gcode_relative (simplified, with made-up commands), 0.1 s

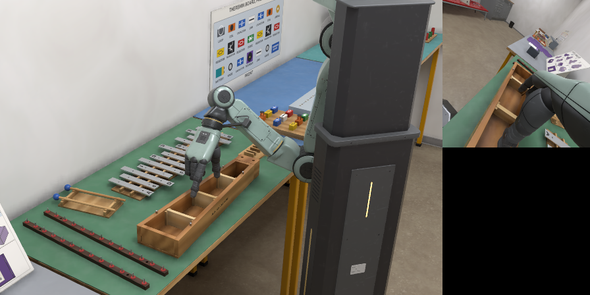R 127 372 101, -1 -1 -100, -70 72 0, 83, tips 19 -13 147, 20 125 148, 8 52 90, -14 49 80. Base. Camera -1387 787 994, 86 -26 -44, -28 -96 3

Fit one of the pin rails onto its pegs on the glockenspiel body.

G91 G1 X-0.7 Y6.7 Z2.0 A0.0 B0.0 C0.0 S70.2
M100 (thumb) 0.0 4.0 0.0
M100 (index) 0.0 -4.0 0.0
